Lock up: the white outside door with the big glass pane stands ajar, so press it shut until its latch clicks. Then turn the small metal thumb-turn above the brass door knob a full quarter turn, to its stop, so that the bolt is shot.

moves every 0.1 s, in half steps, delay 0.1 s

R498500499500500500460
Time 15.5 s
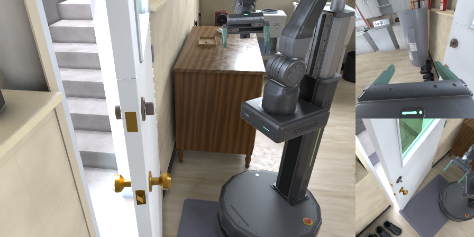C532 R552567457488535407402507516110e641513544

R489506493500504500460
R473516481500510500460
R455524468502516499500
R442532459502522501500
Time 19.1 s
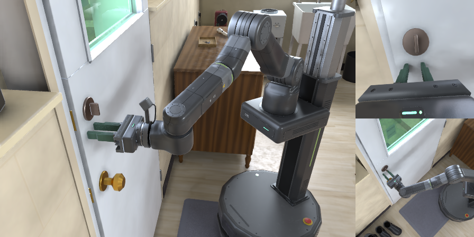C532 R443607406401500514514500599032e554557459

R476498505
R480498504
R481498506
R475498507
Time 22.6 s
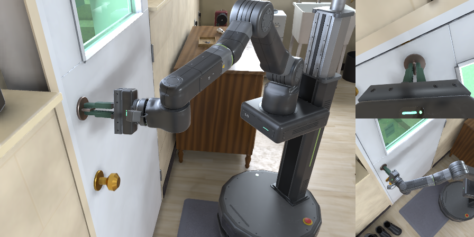C532 R442592409401500514502401516008e556549464

R499502496534498494500
hold
hold
R499502498506498498515
R499502498504500499500
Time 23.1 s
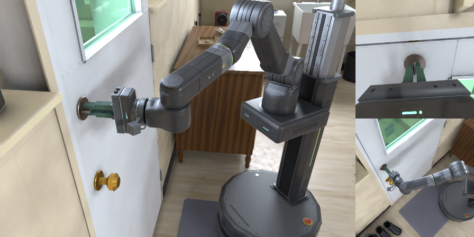C532 R442592409401500514500400498008e556549464

R500502500502500499540
R512502497502500499540
R528500496502500499540
R553496495502500499540
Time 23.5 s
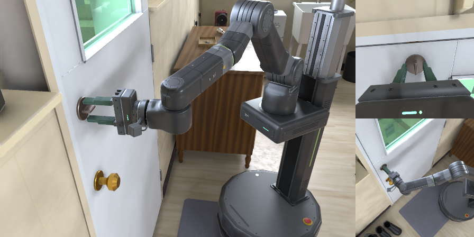C532 R445592408401500515500400498048e558549464

R571496493502500499540
R579496493500500500540
R577498492500500500540
R560498492500500500526
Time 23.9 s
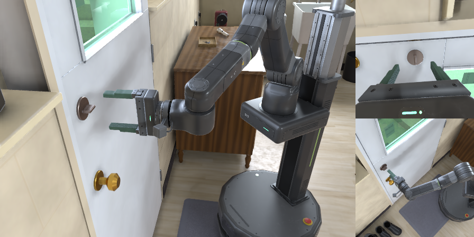C532 R461592406401500514499400497103e566543464

R543498496
R521498502
hold
hold
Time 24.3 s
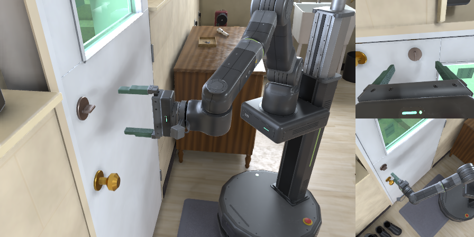C532 R467592405401500514499400497110e569541464

hold
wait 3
R503496503
hold
hold
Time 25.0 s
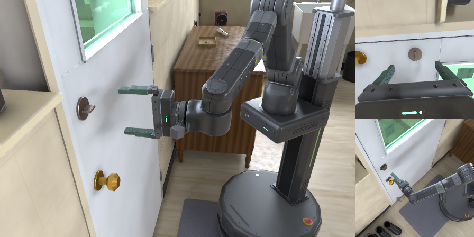C532 R467592405401500514499400497110e569541464

hold
hold
hold
hold
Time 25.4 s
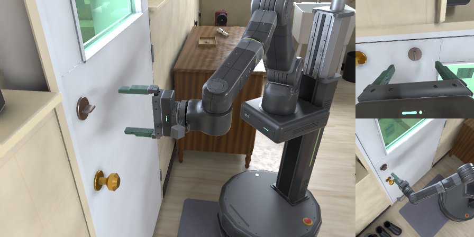C532 R467592405401500514499400497110e569541464

hold
hold
hold
hold
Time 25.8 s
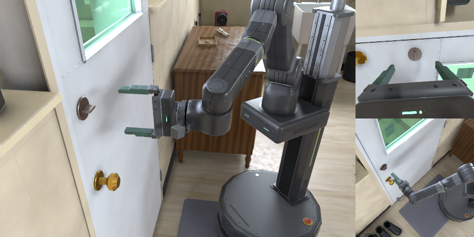C532 R467592405401500514499400497110e569541464

done
